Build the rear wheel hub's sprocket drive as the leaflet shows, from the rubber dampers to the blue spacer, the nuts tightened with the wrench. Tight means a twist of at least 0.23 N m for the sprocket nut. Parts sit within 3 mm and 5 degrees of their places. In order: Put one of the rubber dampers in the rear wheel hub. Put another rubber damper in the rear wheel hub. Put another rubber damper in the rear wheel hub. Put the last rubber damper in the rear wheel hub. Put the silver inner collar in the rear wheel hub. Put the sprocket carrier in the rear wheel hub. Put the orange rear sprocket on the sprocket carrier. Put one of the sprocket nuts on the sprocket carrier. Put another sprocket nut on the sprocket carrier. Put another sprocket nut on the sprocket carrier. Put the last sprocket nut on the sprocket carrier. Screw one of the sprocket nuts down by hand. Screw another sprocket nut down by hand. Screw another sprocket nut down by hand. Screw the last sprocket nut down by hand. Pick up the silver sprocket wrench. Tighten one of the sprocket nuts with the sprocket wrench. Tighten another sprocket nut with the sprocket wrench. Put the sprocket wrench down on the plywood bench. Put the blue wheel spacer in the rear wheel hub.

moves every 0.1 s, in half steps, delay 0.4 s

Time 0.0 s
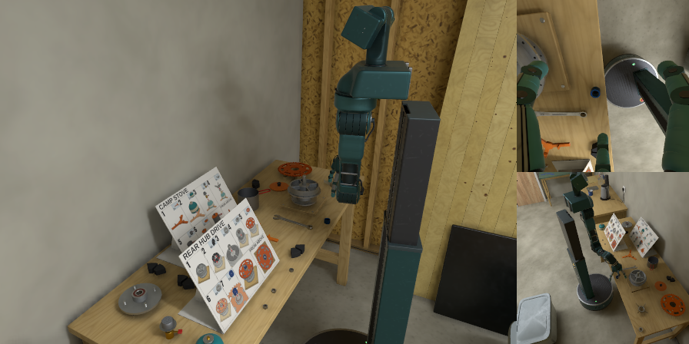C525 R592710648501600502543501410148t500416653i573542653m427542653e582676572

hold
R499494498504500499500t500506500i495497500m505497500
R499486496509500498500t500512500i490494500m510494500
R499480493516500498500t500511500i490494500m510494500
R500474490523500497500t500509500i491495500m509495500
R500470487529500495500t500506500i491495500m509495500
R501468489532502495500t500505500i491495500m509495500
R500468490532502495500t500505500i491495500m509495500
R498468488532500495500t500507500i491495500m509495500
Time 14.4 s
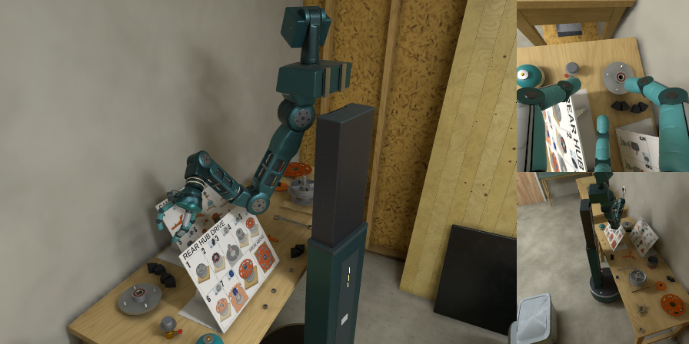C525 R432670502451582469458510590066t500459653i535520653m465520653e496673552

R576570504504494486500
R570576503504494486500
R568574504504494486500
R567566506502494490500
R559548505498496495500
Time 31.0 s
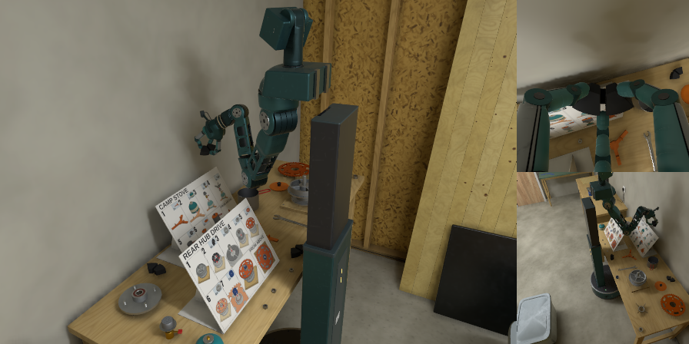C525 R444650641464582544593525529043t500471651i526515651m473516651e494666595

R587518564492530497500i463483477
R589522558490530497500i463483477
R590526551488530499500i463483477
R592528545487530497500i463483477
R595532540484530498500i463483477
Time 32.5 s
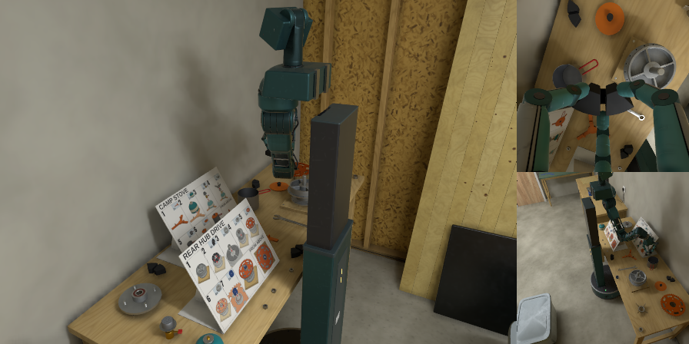C525 R520674677501597523579513440043t500471651i526515651m473516651e524663603

R567566485485524503500i463484478
R548562486489518502500i463484478
R527548491494510501500i463484478
R511530496498506499500i463484478
R501514498t499528487i463484478
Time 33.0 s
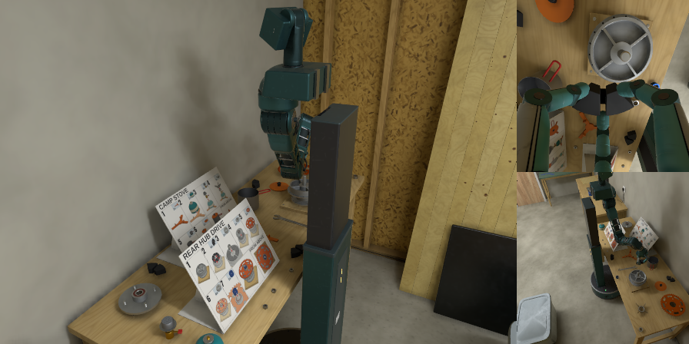C525 R543691673500600504557503418043t500471651i526515651m473516651e532663601

Rt499528487i463484478
Rt499528487i463484478
R500498500t499528487i463484478
Rt499528487i463484478
Rt499528487i463484478
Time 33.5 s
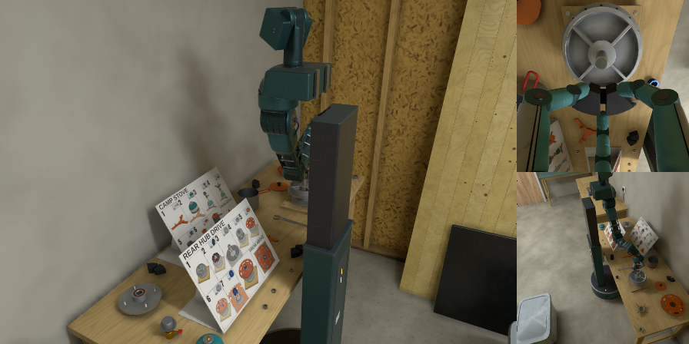C525 R548700672500600500551500414043t500471651i526515651m473516651e533664599

R498498499t499528487i463484478
Rt499528487i463485478
Rt499528487i463485478
Rt499528487i463485478
Rt499528487i463485478
R500502500i463485479
R500514500i463485479
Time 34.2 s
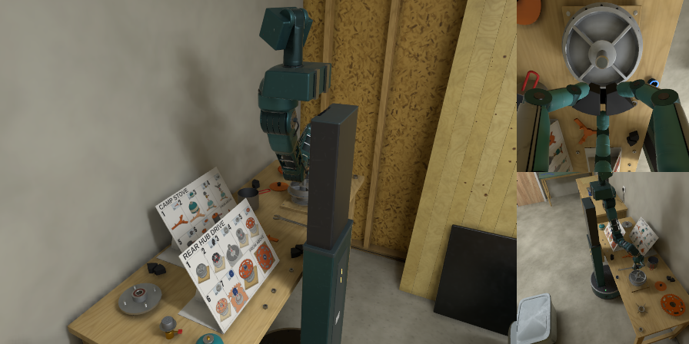C525 R548700671500600500551500414043t500471651i526515651m473516651e533664599

R500528500499498502500i463485479
R502538501i463485479
R502544501500498500500i463485479
R500540500i463485479
R500532500t499527488i463485479
R498518499t499527488i463485479
Rt499527488i463485479
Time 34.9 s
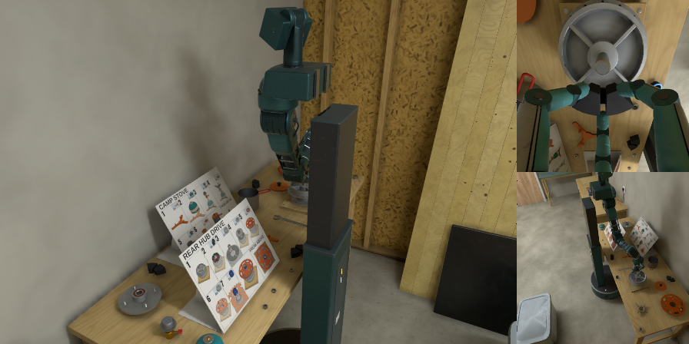C525 R548708672500600499552500415043t500471651i526515651m473516651e532665598

Rt499527488i463485479
Ri464485479
R500500500t499527488i464486480
R500502500t499527488i464486480
R499504502t499527488i464486480m537478475
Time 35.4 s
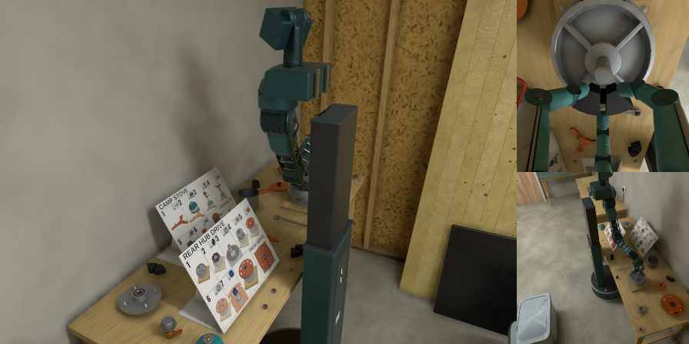C525 R548712672500600500552500415043t500471651i526515651m473516651e532665597

R499506502t499527488i464486480
R500506500t499527488i464486480
R500508500503500500500t499526488i464486480
R500510500t499526488i465486480
R500508500500500500500t499526488i465486480
R500508500t499526488i464486480
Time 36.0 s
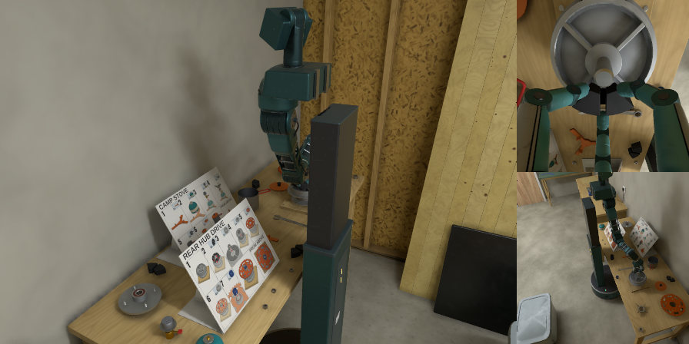C525 R548714672500600499552500415043t500471651i526515651m473516651e532665597

R500508500t499527488i464486480
R498508499t499527488i464486480
R498510499t499527488i464486480
R500508500t499526488i464486480
R500504500t499526488i465486480
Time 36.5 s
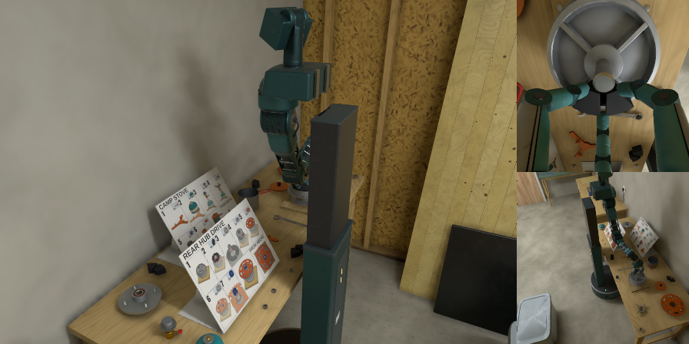C525 R548716672500600500552500415043t500471651i526515651m473516651e532666596

Ri465487481
Rt499526488i465486480
Rt499527488i464486480
Rt499520492i473488487m530483483
Rt500507498i490496497m511493496
Rt500499500i500500501m500500501
Rt500499500i501500500m499500500
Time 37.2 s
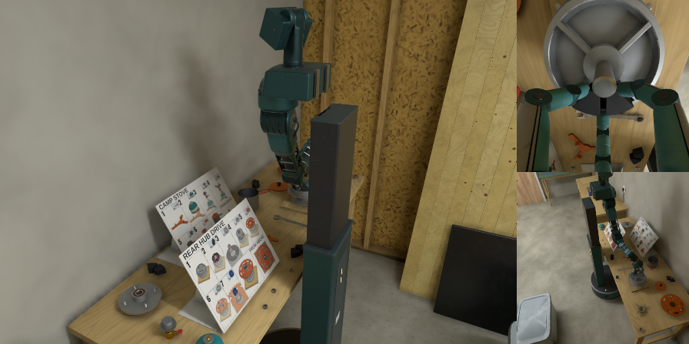C525 R548718672500600500552500415044t500471651i526515651m473516651e532666596

Rt500499500i501501500m499501500
Rt500498499i501501499m499501499
Rt500495500i503502500m497502500
Rt500494500i504502500m496502500
hold
Ri503502500m499501500
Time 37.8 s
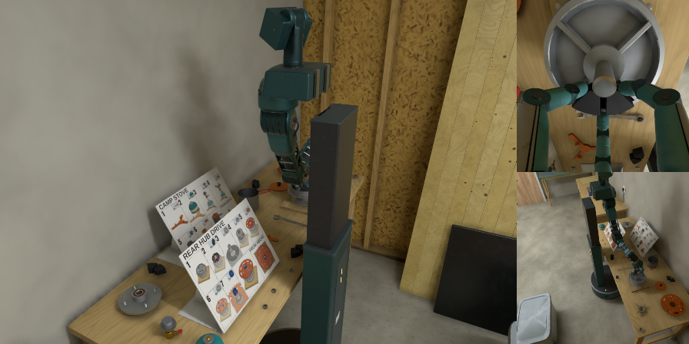C525 R548718672500600500552500415050t500468652i528516652m470517652e532666596

Rt500499501i502501501
hold
hold
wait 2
R500490500
R500478500
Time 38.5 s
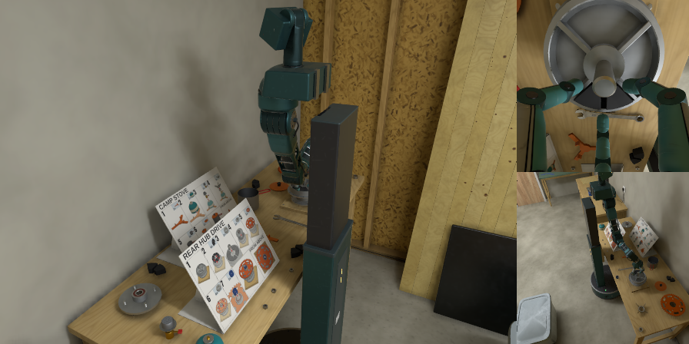C525 R548718672500600500552500415060t500462653i533519653m467519652e532666596

R500472500
R500466500t500497500i502501500m498501501
R501454498
R501442498i502501500m498501500
R500426500504500498500
R498416499510500497500
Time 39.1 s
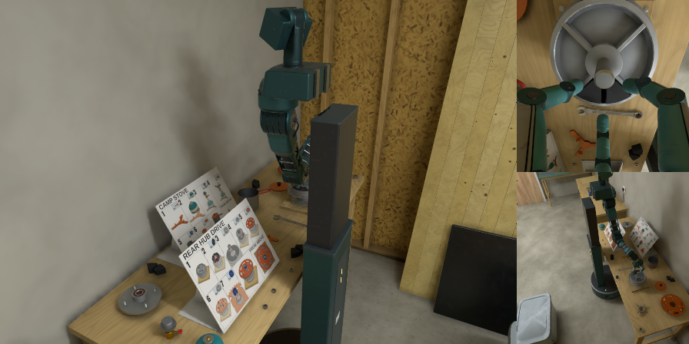C525 R548712672500600500552500415061t500461653i533519653m466519652e532665597

R497422498516500495500
R500440497525500494500
R498472496529500492500
R498502496532500491500
R500522497532500491500
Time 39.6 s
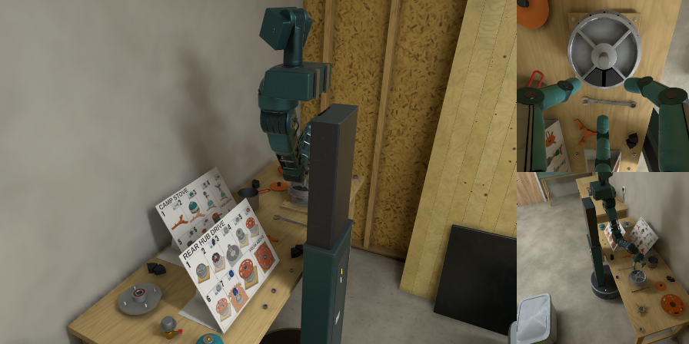C525 R548692672503600508552506415065t500459653i535520653m465520652e532665597

R500530497532500491500
R500528497532500491500
R501522498530500490500
R503508500524500491500
R503500500516498492500
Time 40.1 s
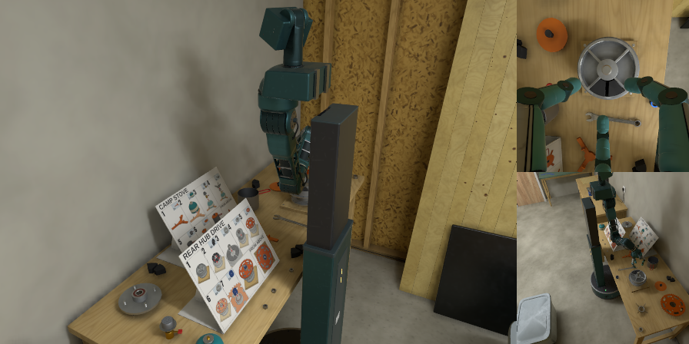C525 R548692672510592537554526420065t500459653i535520653m465520652e527673583

R500506500511498496500
R497514500508500499500
R497512500
hold
hold
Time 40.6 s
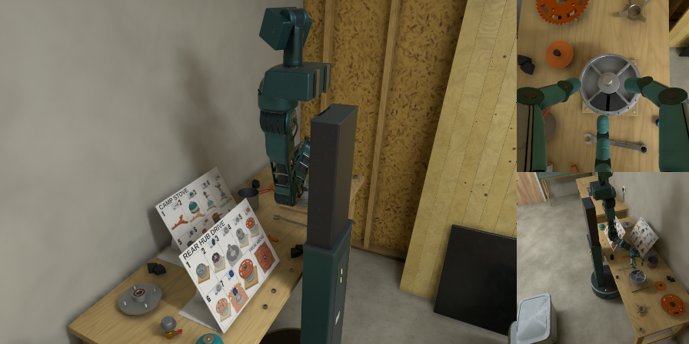C525 R548695672516582555557538427065t500459653i535520653m465520652e523677572

hold
B499500502
B498500507
B496500516
B493500525
B491500534
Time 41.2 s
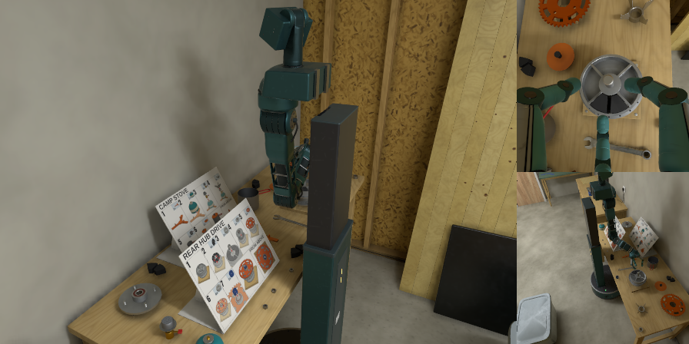C525 R548696673516581556556539427065t500459653i535520653m465520652e522678571

R500500497 B489500541
R498500499 B487499548
B485499555
B484499560
B482499565
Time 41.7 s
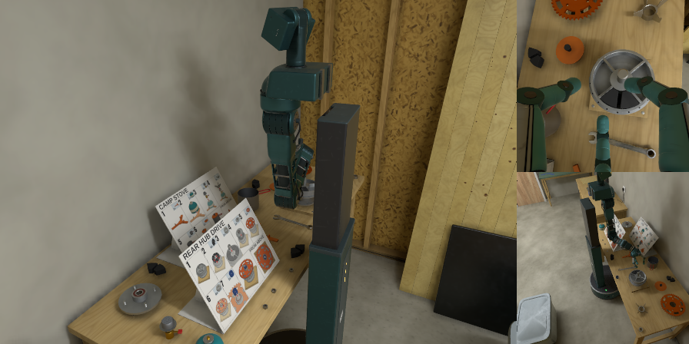C525 R538696672510581557564539433065t500459653i535520653m465520652e523678568

R500500500 B480499571
B480499575
B479498578
B478498580
B478498580
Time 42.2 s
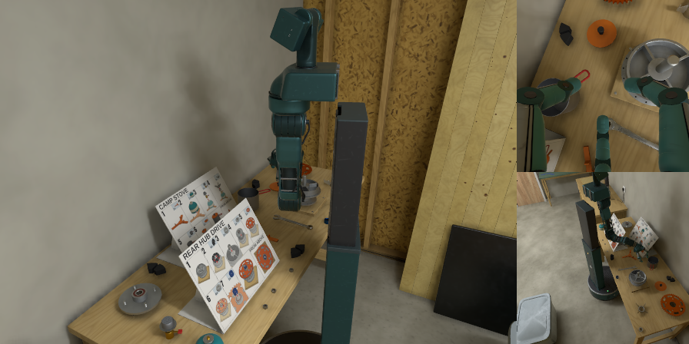C525 R516696666496581558578539450065t500459653i535520653m465520652e526678562

R500500500 B478498580
B478498580
B478498579
B479498577
B480498574
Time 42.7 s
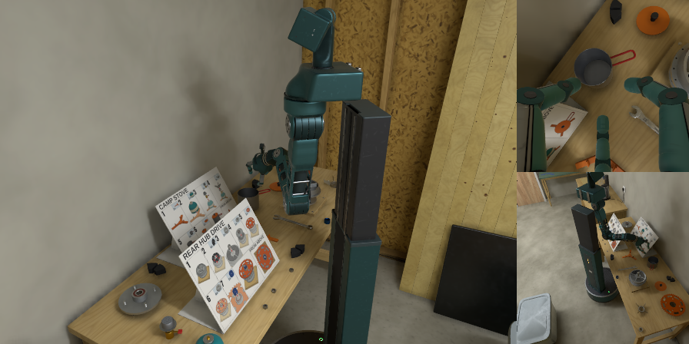C525 R490696652479581554589539476065t500459653i535520653m465520652e532678555

B481498570
B482499564
B484499559
B486499553
B487499547
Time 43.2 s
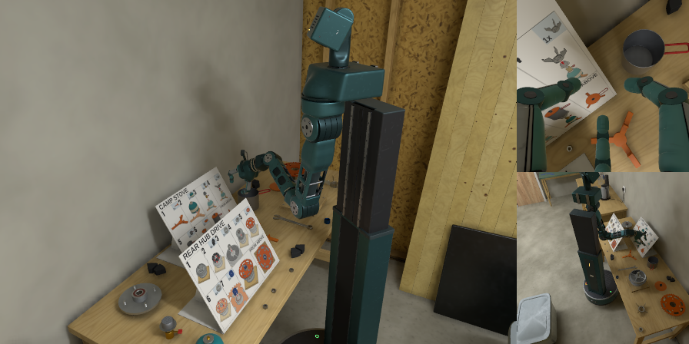C525 R471696631464581546592539503065t500459653i535520653m465520652e539678551

R500500500 B489499539
B492499532
R500500502 B494499523
B496499516
R499500502
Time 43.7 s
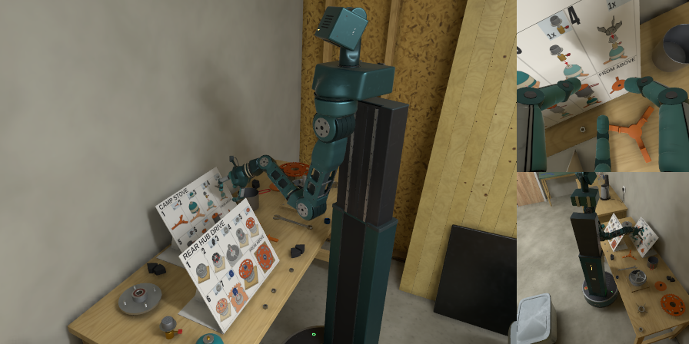C525 R463696615456581538590539521065t500459653i535520653m465520652e544678550

B495499503
B484499504
B472499505
B460499503
B451500504
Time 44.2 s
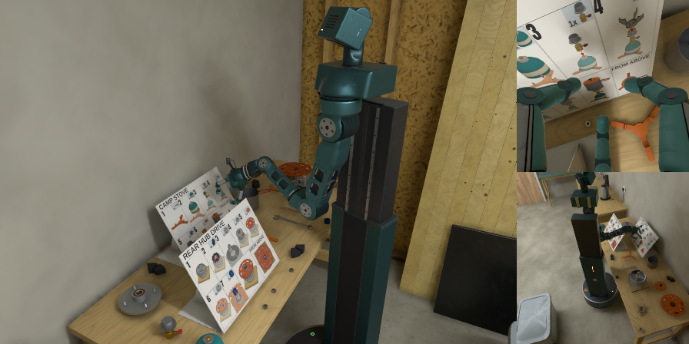C525 R461696611454581536589539526065t500459653i535520653m465520652e546678550

B443500506
B439500509
B438500511
B439500511
B442500511
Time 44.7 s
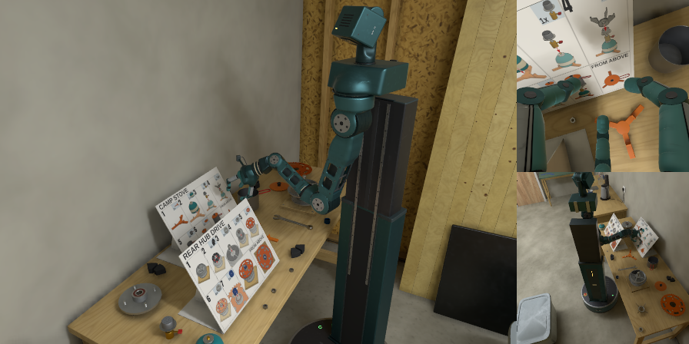C525 R476696623453581534588539528065t500459653i535520653m465520652e563678564

B448500510
B458500508
B469500506
B481500504
hold
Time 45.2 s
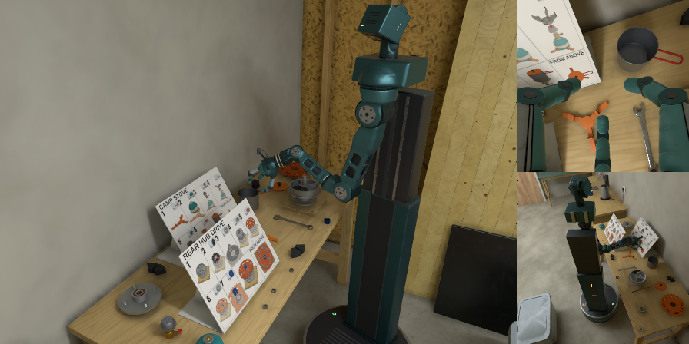C525 R498696640451581532586539532065t500459653i535520653m465520652e587678585

hold
hold
hold
hold
hold
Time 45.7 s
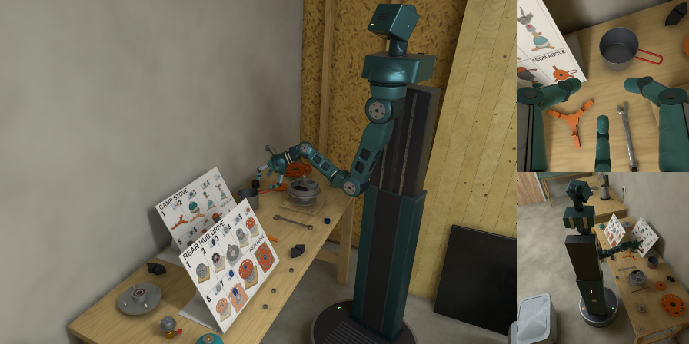C525 R504696646451581531586539533065t500459653i535520653m465520652e593678591

hold
hold
R498502495
R500506483496500499500
R505512465493500497500
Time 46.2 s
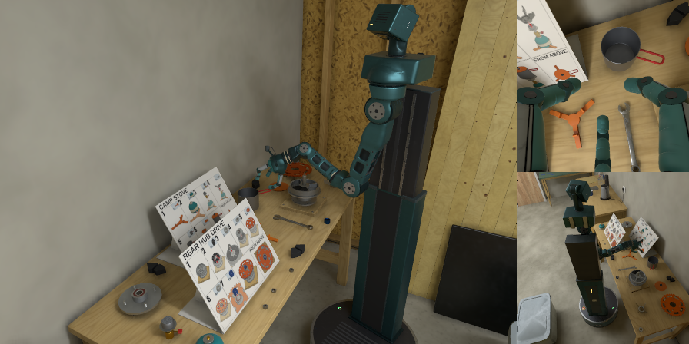C525 R503696645451581531586539533065t500459653i535520653m465520652e593678591

R511520442491500501500
R516526423492500505500
R517526410490502509500
R516524406489502513500
R521526405488502510500
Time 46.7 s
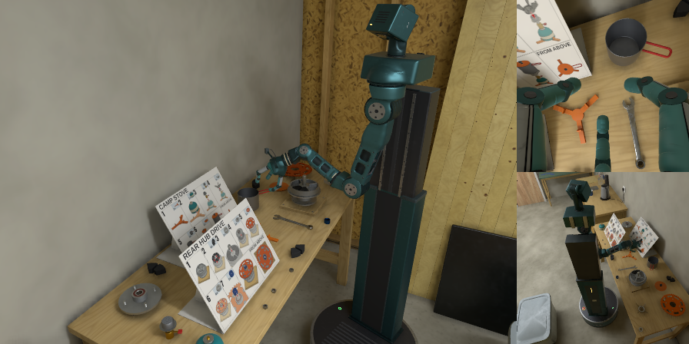C525 R504699637451583528586540531065t500459653i535520653m465520652e596679587

R527530407484500503500
R533532412484498492500
R538534416483496483500
R540536423484494475500
R542536428485494471500
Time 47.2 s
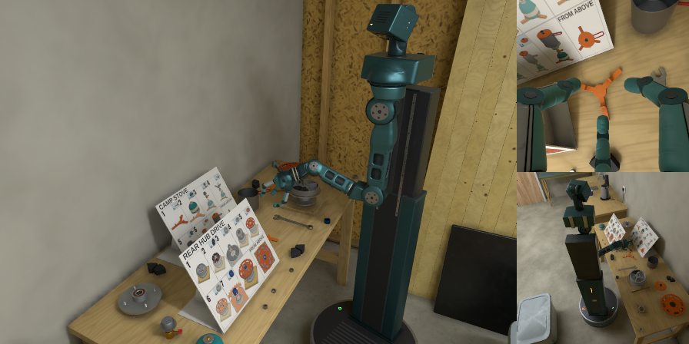C525 R510706612446582519583549525065t500459653i535520653m465520652e613680575

R543536437489496468500
R541536443489496466500
R539538448492496465500
R537540454494494466500
R534546461495494468500
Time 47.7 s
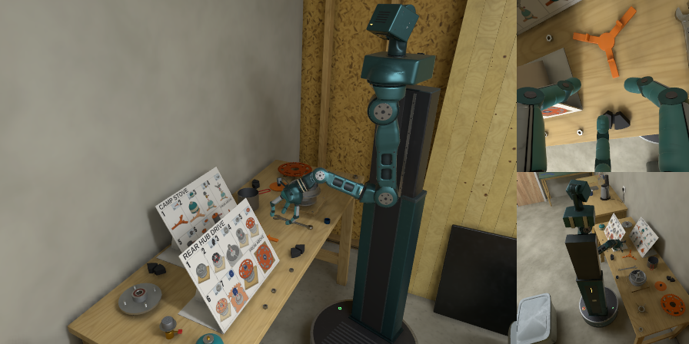C525 R522717591466594506592532523065t500459653i535520653m465520652e620679574

R529550468497496473500
R520544480498498482500
R510534491499498491500
R503520497
R501506498500500500500
